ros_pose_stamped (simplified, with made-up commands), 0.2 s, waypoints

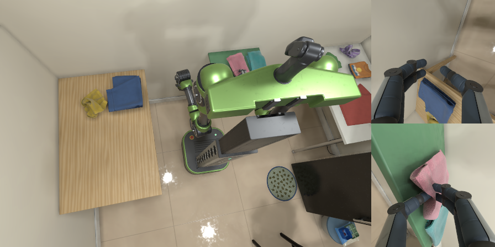R 499 -243 159, 91 -5 -42, 42 -2 91, 1, tips 0 -11 142, 12 6 146, -12 7 147. L 427 288 220, 61 9 -79, -78 -11 -61, 26, tips 0 22 145, 12 -21 147, -12 -21 146. Base. Camera -272 448 1524, 27 -12 -95, -14 -99 9
right_pose: {position: {x: 0.4989, y: -0.2427, z: 0.1587}, orientation: {x: 0.612, y: 0.579, z: 0.371, w: 0.390}}
right_gripper: {position: 0.0005}
right_thumb: {thumb_x: 0.0000, thumb_y: -0.0112, thumb_z: 0.1419}
right_index: {index_x: 0.0115, index_y: 0.0057, index_z: 0.1458}
right_middle: {middle_x: -0.0115, middle_y: 0.0071, middle_z: 0.1474}
left_pose: {position: {x: 0.4275, y: 0.2884, z: 0.2204}, orientation: {x: -0.715, y: 0.619, z: -0.212, w: 0.247}}
left_gripper: {position: 0.0264}
left_thumb: {thumb_x: 0.0000, thumb_y: 0.0224, thumb_z: 0.1452}
left_index: {index_x: 0.0115, index_y: -0.0211, index_z: 0.1467}
left_middle: {middle_x: -0.0115, middle_y: -0.0212, middle_z: 0.1464}
base: {forward: 0.0000, left: 0.0000, turn_left: 0.000}

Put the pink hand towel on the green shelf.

right_pose: {position: {x: 0.4962, y: -0.2426, z: 0.1647}, orientation: {x: 0.618, y: 0.585, z: 0.362, w: 0.380}}
right_gripper: {position: 0.0055}
right_thumb: {thumb_x: 0.0000, thumb_y: -0.0183, thumb_z: 0.1439}
right_index: {index_x: 0.0115, index_y: 0.0167, index_z: 0.1457}
right_middle: {middle_x: -0.0115, middle_y: 0.0162, middle_z: 0.1455}
left_pose: {position: {x: 0.4281, y: 0.2887, z: 0.2200}, orientation: {x: -0.717, y: 0.615, z: -0.214, w: 0.249}}
left_gripper: {position: 0.0273}
left_thumb: {thumb_x: 0.0000, thumb_y: 0.0236, thumb_z: 0.1455}
left_index: {index_x: 0.0115, index_y: -0.0215, index_z: 0.1466}
left_middle: {middle_x: -0.0115, middle_y: -0.0213, middle_z: 0.1462}
base: {forward: -0.0001, left: -0.0001, turn_left: 0.000}
